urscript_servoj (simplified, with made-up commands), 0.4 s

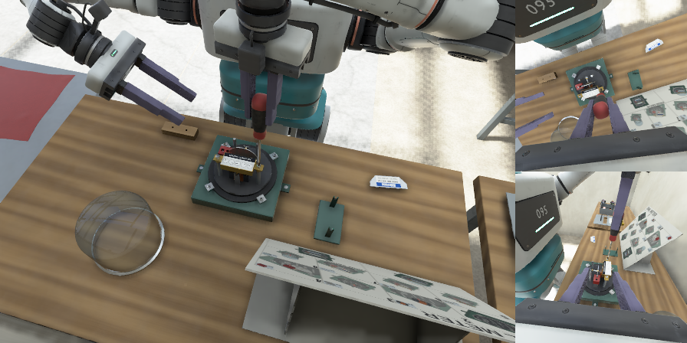R joints 115 83 -98 128 -37 61 131, 324 -134 1107, 2 83 -56, 100 -3 0, 56. L joints 125 17 -84 91 -55 104 -111, 358 32 1164, 0 0 -100, 21 98 0, 29. Torso joints 338. Base. Camera 747 111 1586, -53 -11 -84, -22 97 1
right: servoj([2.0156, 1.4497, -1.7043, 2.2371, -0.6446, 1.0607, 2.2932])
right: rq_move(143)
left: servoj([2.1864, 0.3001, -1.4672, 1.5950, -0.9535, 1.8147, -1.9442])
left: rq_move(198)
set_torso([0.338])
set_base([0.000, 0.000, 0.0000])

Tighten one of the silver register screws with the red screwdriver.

right: servoj([2.0183, 1.4503, -1.7021, 2.2373, -0.6430, 1.0630, 2.2957])
left: servoj([2.2385, 0.2938, -1.5124, 1.5668, -0.9119, 1.8014, -1.7596])
left: rq_move(218)
set_torso([0.337])
set_base([0.000, 0.000, 0.0001])
